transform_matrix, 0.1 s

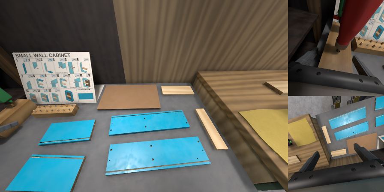R 347 -206 488, 0 0 -100, 0 100 0, 110. L 360 685 43, 84 -1 -54, -1 -100 1, 110. Base. Head 0 44. Camera 122 0 462, 72 0 -70, 0 -100 0
right matrix: -1.000 0.000 0.001 0.347 0.000 1.000 0.001 -0.206 -0.001 0.001 -1.000 0.488; gripper: 0.110
left matrix: 0.538 -0.010 0.843 0.360 0.000 -1.000 -0.012 0.685 0.843 0.006 -0.538 0.043; gripper: 0.110
base: 0.000 0.000 0.000
head: 0.000 0.770

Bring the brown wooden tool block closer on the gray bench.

right matrix: -1.000 0.000 0.000 0.347 0.000 1.000 0.001 -0.206 0.000 0.001 -1.000 0.488
left matrix: 0.539 -0.009 0.842 0.368 0.000 -1.000 -0.010 0.685 0.842 0.006 -0.539 0.037
